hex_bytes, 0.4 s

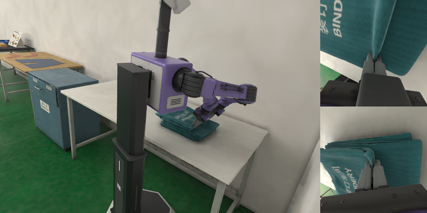R 402 603 1334, -38 87 32, 67 50 -55, 7. L 279 603 1188, -29 93 24, 71 38 -59, 7. Base. Camera 696, 3 38 92, 100 -9 0

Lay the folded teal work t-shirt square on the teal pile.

7FD86E7C2800800800ED38018737D6800800800F0E800800800
